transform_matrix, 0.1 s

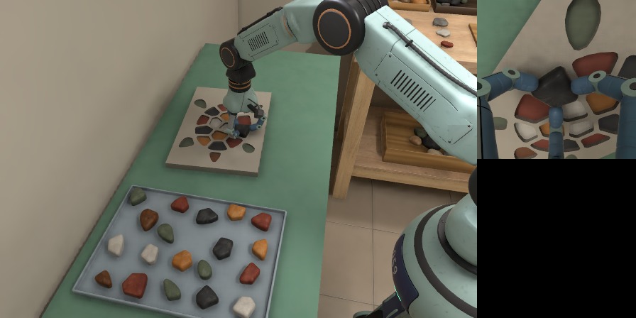R 481 -420 23, -1 0 -100, 99 16 -1, 40, tips 0 -31 134, 23 14 132, -23 12 132. Base. Camera 382 474 765, 9 -72 -69, -99 -11 -1
matrix: -0.158 0.987 -0.010 0.481 0.987 0.158 -0.004 -0.420 -0.003 -0.010 -1.000 0.023; gripper: 0.040; thumb: 0.000 -0.031 0.134; index: 0.023 0.014 0.132; middle: -0.023 0.012 0.132
base: 0.000 0.000 0.000

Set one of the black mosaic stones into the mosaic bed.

matrix: -0.158 0.987 -0.010 0.481 0.987 0.158 -0.005 -0.420 -0.003 -0.010 -1.000 0.025; gripper: 0.044; thumb: 0.000 -0.034 0.137; index: 0.025 0.015 0.132; middle: -0.024 0.013 0.132
